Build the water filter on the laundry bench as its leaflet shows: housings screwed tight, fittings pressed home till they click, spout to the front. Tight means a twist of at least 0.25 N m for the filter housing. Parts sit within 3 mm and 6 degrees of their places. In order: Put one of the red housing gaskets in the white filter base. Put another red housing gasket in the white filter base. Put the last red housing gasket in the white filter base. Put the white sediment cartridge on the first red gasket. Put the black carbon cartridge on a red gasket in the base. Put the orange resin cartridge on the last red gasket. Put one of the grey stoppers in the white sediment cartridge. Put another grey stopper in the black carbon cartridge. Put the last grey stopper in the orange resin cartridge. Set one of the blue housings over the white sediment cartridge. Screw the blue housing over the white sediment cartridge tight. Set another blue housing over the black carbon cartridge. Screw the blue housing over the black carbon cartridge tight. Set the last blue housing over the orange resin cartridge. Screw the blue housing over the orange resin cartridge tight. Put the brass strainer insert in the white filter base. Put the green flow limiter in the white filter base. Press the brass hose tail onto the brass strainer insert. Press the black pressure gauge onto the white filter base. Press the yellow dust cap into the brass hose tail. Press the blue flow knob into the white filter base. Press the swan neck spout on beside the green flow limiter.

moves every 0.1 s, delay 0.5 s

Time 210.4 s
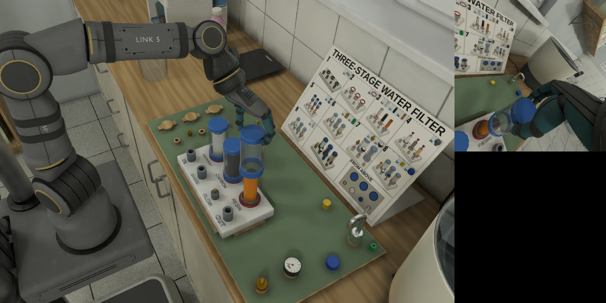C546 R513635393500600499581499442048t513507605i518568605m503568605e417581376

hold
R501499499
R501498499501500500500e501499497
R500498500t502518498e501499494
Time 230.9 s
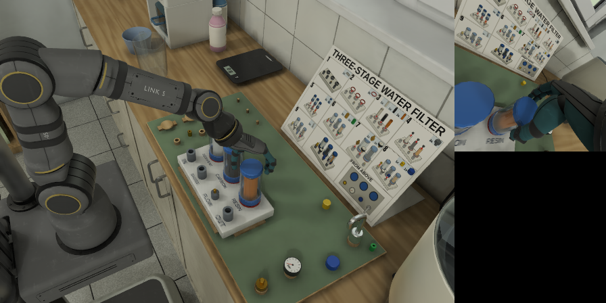C546 R512663394499600500600501498064t513501605i518577606m504577605e421580370

R501499501501448499500
R502499501501439500500
R502499501501433500500
R502499500501431500500
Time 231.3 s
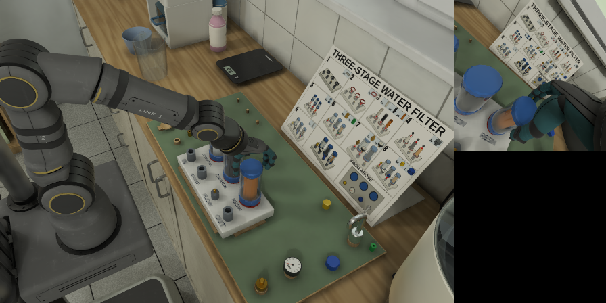C546 R513663393499600499592502540064t513501605i518577606m504577605e421580368

R501500499501430500500
R500501499500430500500
R500501499500430500500
R500501499500435501500
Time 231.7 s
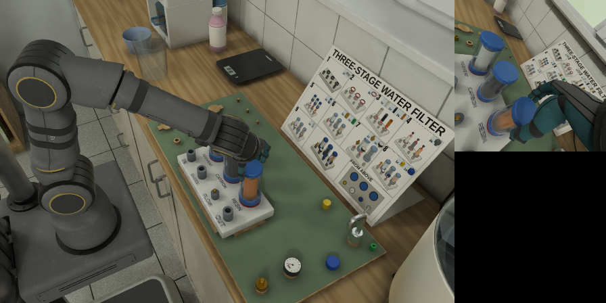C546 R513662393499600499552501585064t513501605i518577606m504577605e429581369

R500500499500445501500
R501500499500459501500
R500500500500476500500
R500500500
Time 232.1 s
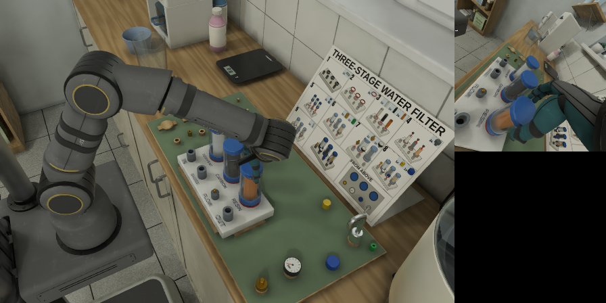C546 R513662393501600500473501596064t513501605i518577606m504577605e447588372

hold
hold
Rt500501500i500499500m500498500
Rt500507500i500494500m500493500
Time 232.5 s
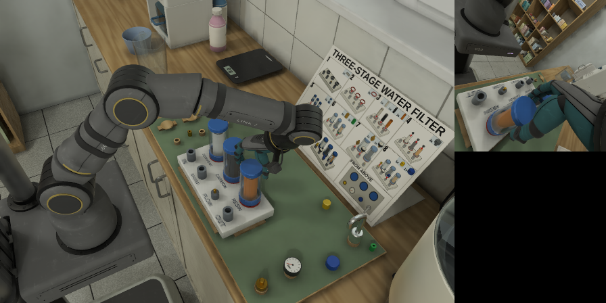C546 R513662393500600500422500562064t513501605i518577606m504577605e459596374

Rt500508500m500493500
Rt500505500i500498500m500499500
Rt500499500i500500499m500499500
Rt500499500i500496500m500495500
Rm500495500
Ri500498500m499500500
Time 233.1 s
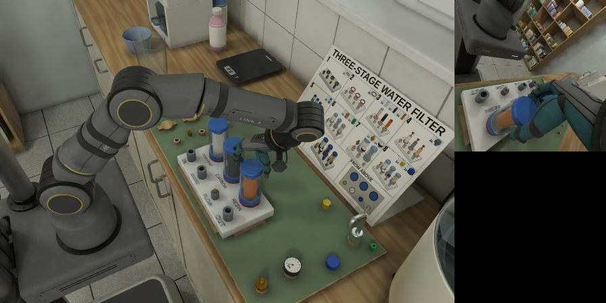C546 R513662393500600500419500558061t513502605i518576606m504575605e461597375

Rt500506500i500496500m500499499
Rt501513499i500492499m500497499
Rt501517498i500489499m500494499
R501500499500510500500
R501500499500523500500t501517498i499487499m500492499
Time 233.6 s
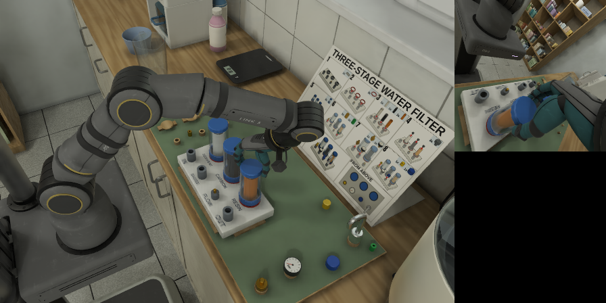C546 R513662393500600500419500558052t513506605i518571605m504570606e460597375

R501500499500541500500t501516498
R501500499500555500500
R501500499500565500500
R501499499500569500500
R501499499501570500500
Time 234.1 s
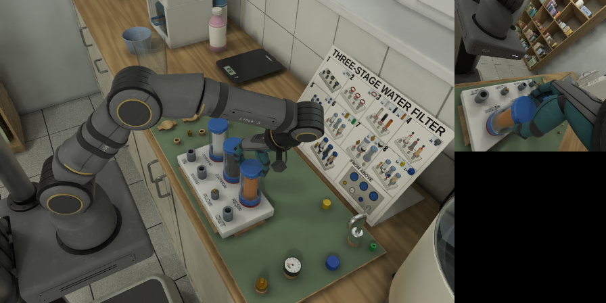C546 R513663393500600500420500560049t513509604i518571605m503570605e460597375

R501500499501569500500
R500500499501569500500
R500500499500568500500
R500500499500561500500
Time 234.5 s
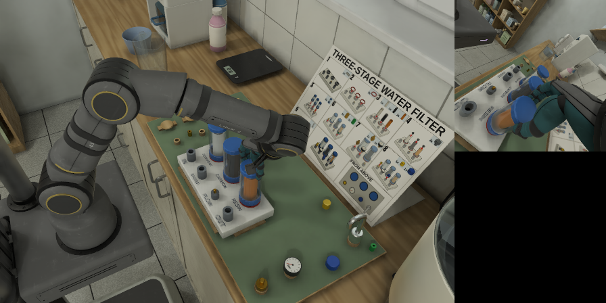C546 R513663393500600499465501594048t513509604i518570605m503570605e451590372

R500500499500550500500
R501500499500541499500
R501500499500537499500
R501500499500536500500
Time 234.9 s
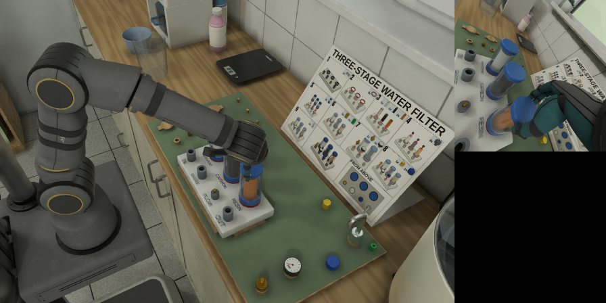C546 R513663393500600500545501589048t513509604i518570605m503569605e434582370

R501500500500536500500
R501500500500536500500
R501500500500540500500
R501500499500549500500
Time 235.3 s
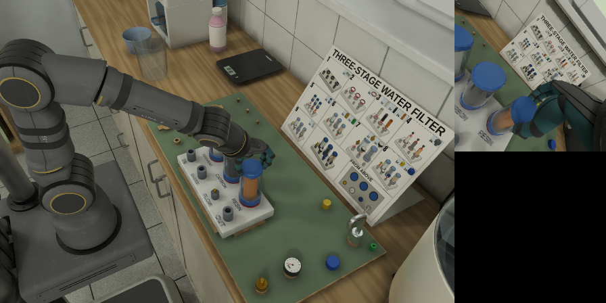C546 R513663393499600500590501544048t513509604i518570605m503569605e422580368

R501500499499559500500
R501500499499566499500
R501500500499569499500
R501500500499569499500
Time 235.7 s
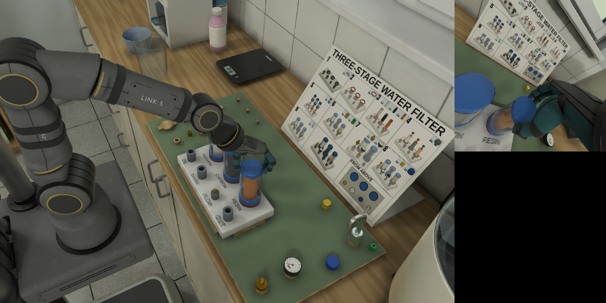C546 R513663393499600500600501503048t513509604i518570605m503569605e420580370

R501500500500569500500
R501500500500570500500
R501500500500570501500
R501500500500570501500
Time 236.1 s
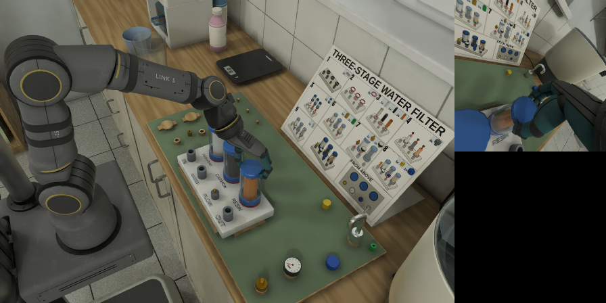C546 R513663393499600501583501444048t513508604i518570605m503569605e427581372

R500500500500567501500
R501500500500558501500
R501500500500546501500e523518498
R501500500501528500500t503518498i500489499m500495499
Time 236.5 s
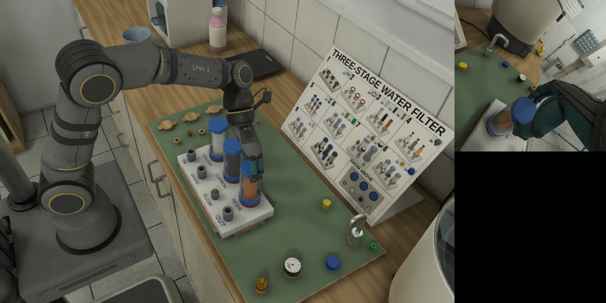C546 R513663393501600501515501401048t511508604i517569605m503569605e445587378

hold
R501500500501504500500
hold
hold
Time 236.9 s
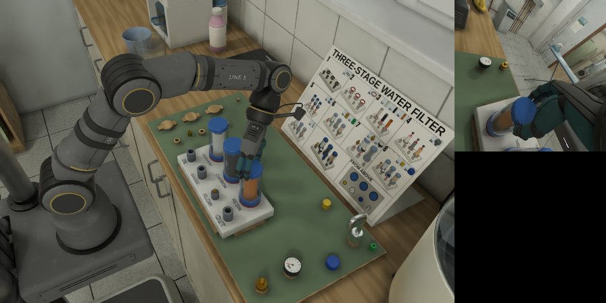C546 R513663393500600500441500419048t511508604i518569605m503569605e458596382

Rt503513499i499492499m500496499
Rt501504500i500498500m500499500
Rt500499500i500501500m500501500
Rt500498500i500501500m500501500
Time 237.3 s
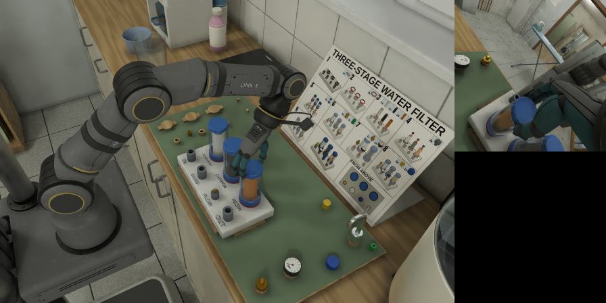C546 R513663393500600500423500436048t511508604i518569605m503569605e461599381

Rt500498500i500501500m500502500
Rt500497500i500502500m500502500
Rt500494500i500506500m500506500
Rt501495500i500506500m500506500
Ri500504500
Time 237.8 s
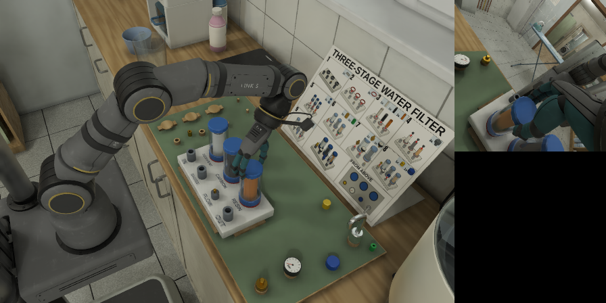C546 R513663393500600500423500436052t511507604i518571605m503571605e462599381

Rm501502500
R500499499500497500500
R500499499500486500500
R500500500500472500500
R500500500500455500500
R500499499500443500500
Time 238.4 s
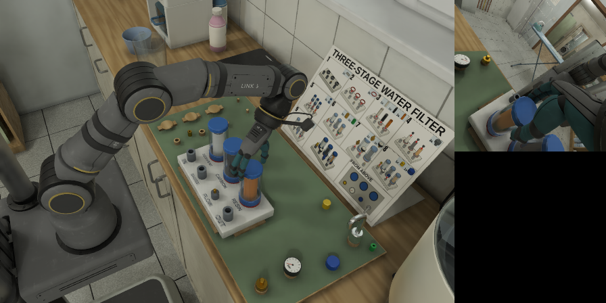C546 R513663393500600500423500436063t512501604i518577605m503577605e462599381

R500499499500435500500
R499499499500432500500
R500499500500431499500
R500499499500431499500
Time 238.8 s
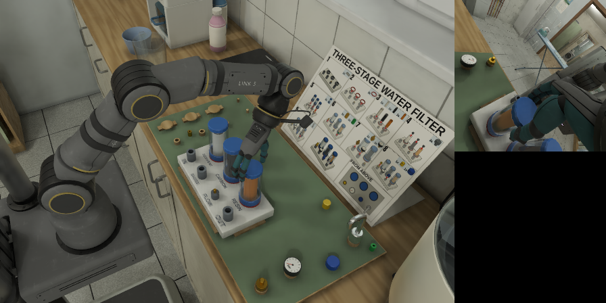C546 R513663393500600500432500426064t512501604i518577605m504577605e460598382

R500499500500431499500
R500499499499432500500
R500499500500433500500
R500500499500436500500
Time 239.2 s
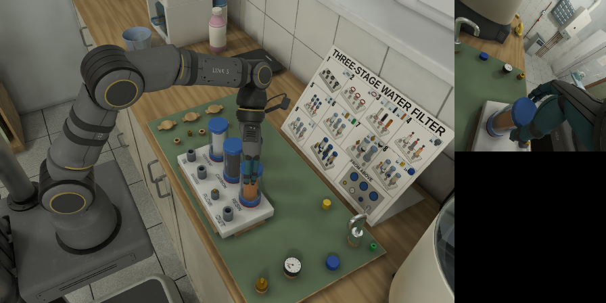C546 R513663393500600501498501400064t512501604i518577605m504577605e449589380

R500499499501444500500
R501499499501454499500
R502498499501461499500
R503499499500464499500
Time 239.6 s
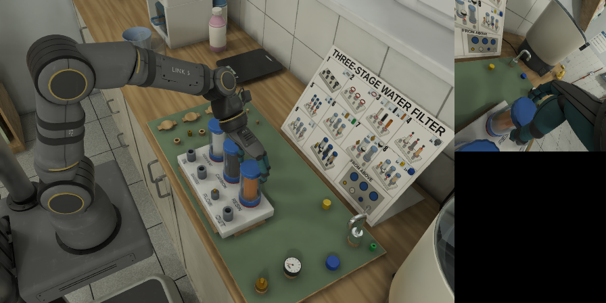C546 R513663393500600500572501430064t512501604i518577605m504577605e431582374

R503499499500464499500
R502500499500464499500
R502500500500463500500
R502499500500458500500
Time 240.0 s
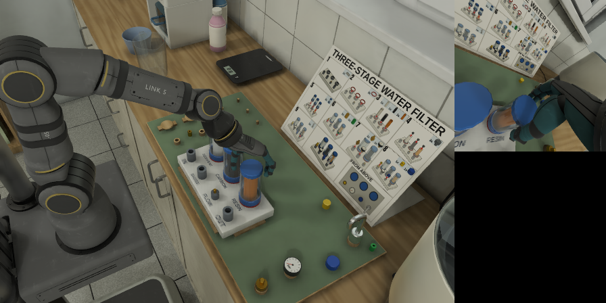C546 R512663393498600500600502492064t512501604i518577605m504577605e421580370

R502499501501448500500
R502499501501439499500
R502499501501433499500
R502499501501431499500
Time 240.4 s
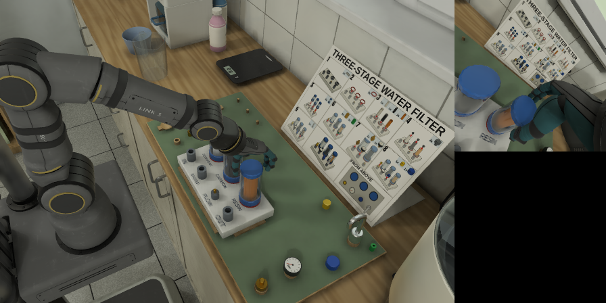C546 R513663393499600499594501534064t512501604i518577605m504577605e421580368

R501500500501430500500
R500501500500430501500
R499501499500431501500
R499501500500436501500
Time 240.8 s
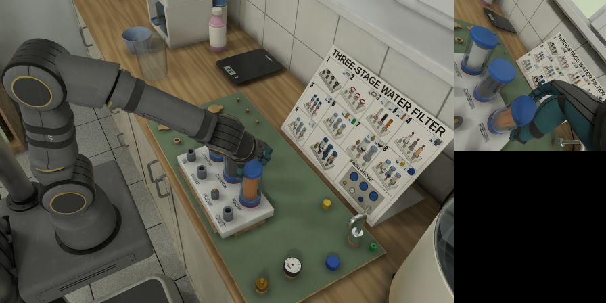C546 R513663393499600499561501579064t512501604i518577605m504577605e430581370

R500500500500446501500
R500500500500460501500
hold
R500500500500491500500
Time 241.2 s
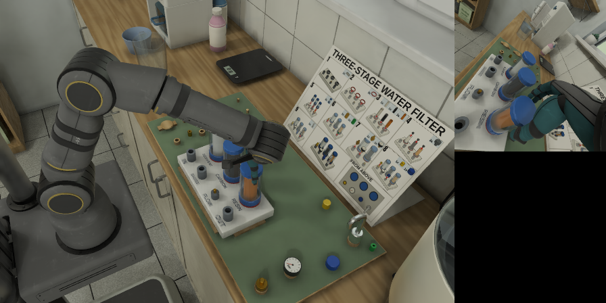C546 R513663393501600500484501599064t512501604i518577605m504577605e448587372

hold
hold
hold
Rt500505500i500495500m500495500
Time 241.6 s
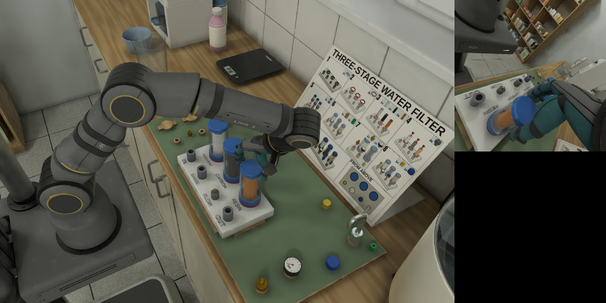C546 R513663393500600500426500567064t512501604i518577605m504577605e459596375

Rt500511500i500490500m500489500
Rt501508500i500496500m500498500
Rt500501500m500499500
Rt500504500i500497500m500498500
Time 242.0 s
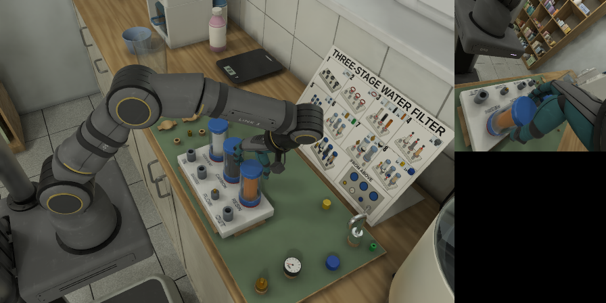C546 R513663393500600500420500561064t512501604i518577605m504577605e460597375

Rt501517498i499487499m500492499
Rt502531494i499479497m500488498
Rt503534491i499477496m500487497
R501499499500505500500t503534491i500476496m500486497
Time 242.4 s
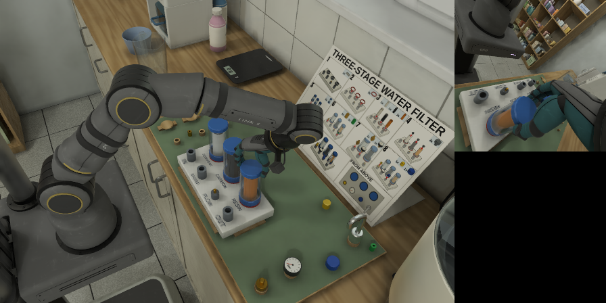C546 R513663393500600500421500561052t513508604i518572605m504572605e460596375

R500499499500517500500
R500500500500533500500t502530492i499478496m500488497
R500500500500549500500t502526494i499481497m500489498
R501500500500561500500t502521496i498485498m501491498
R501499500500566500500t501517498i499488499m501493499
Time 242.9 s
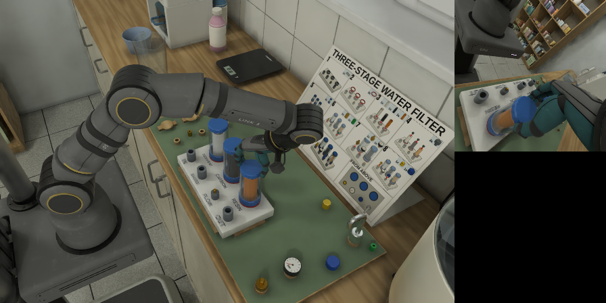C546 R513663393500600500421500561047t513510604i517571605m503570605e460596375

R501499499501568500500t501515498i499490499m500494499
R501500499501568500500t501513499m500495500
R501500499500568500500t501514498
R500500499500568500500t501519497i499488499m500493499
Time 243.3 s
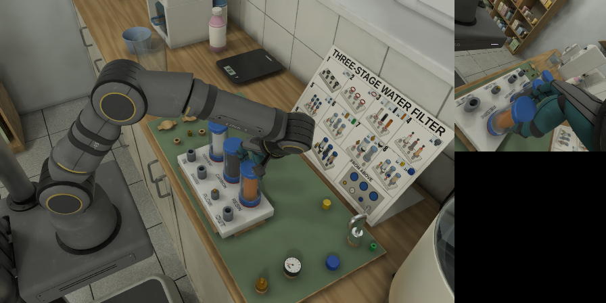C546 R513663393500600500451501587047t512510604i518570605m503569605e456593373

R500500499500564500500t502525495i499484498m500491498
R500500499500554499500t502526495i499483498
R501500499500545499500
R501500500500539499500t502524496
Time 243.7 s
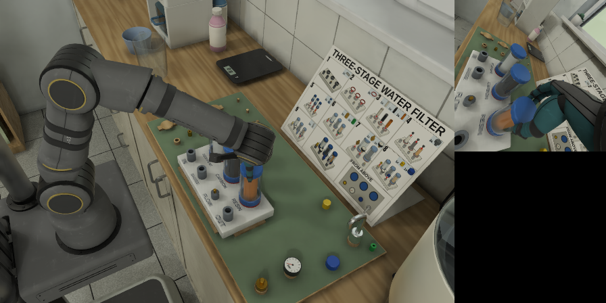C546 R513663393500600500529500596048t513509604i518570605m504569605e440584371

R501500500500536500500
R501500500500535500500t502522496i499484498
R501500500500536500500t502520497i499486499m500492499
R501500500499537500500t502519498
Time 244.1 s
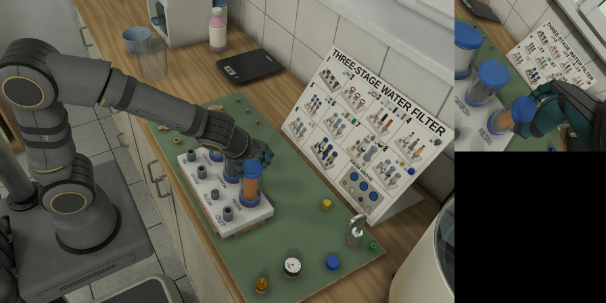C546 R513663393499600500585501552047t512510604i518571605m503570605e424580368

R502500500499545500500t502518498i500487499
R502500499499555500500
R502500499499563500500t502520496i500485498
R502500499499567499500t502522496i499484498m501491498
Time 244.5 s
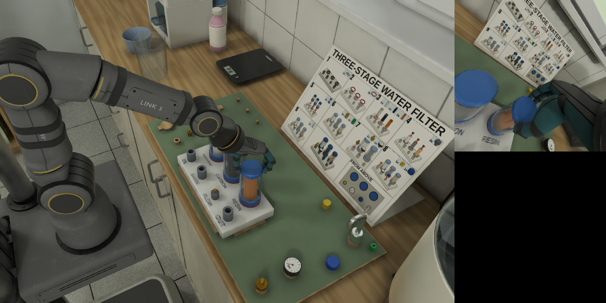C546 R513663393499600501599501512048t512510604i518571605m503570605e420580369

R502500500499569500500t502524495i499484498
R502500499499569500500
R501500499499569501500t503524496i499485498
R501500499499568501500
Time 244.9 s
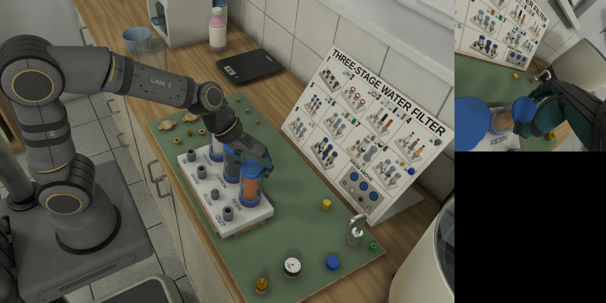C546 R513663393499600501591501458048t512510605i518571605m503570605e423580371

R501500500499561501500t505523497i499487499m500493499
R501500500499550501500t506521497i499488499
R500500500500533501500t510520498i498489499
Rt514518498
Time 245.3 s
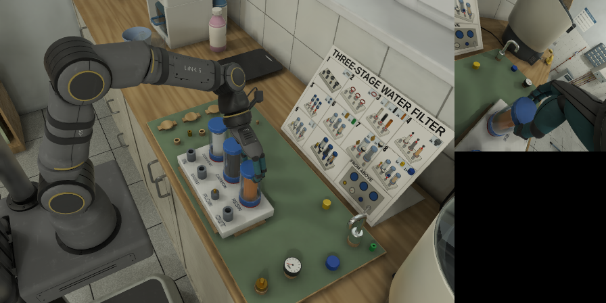C546 R513663393500600501533501405048t510509604i518569605m504569605e439584377

Rt516517499i497490499
Rt517516499i497491499m499493499
R501499499500502500500
Rt512514499i498492499m499494499
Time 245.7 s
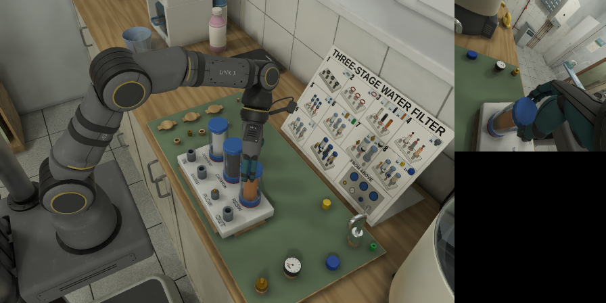C546 R513663393501600500466500406047t504510604i519569606m504570605e453592382

Rt505506501i499496500m500498500
Rt499500500i500499500m501501500
Rt499499500i500501500m501502500
R501500500t500499500i500502500m501502500
Rt501498500i500503500m500502500
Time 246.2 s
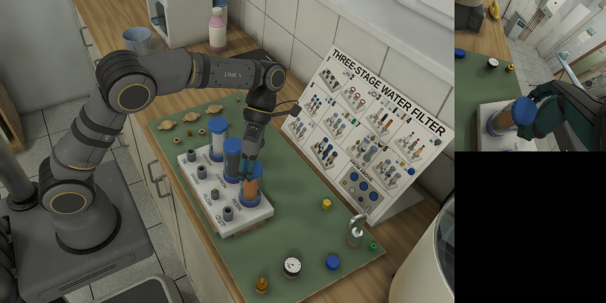C546 R513663393500600500459500409047t505510604i519569605m504570606e455594383

Rt502495500i500505500m500504500
Rt506492500i499507500m500507500
Rt507494501i498505500m499505500
Rt507497501
R500499499
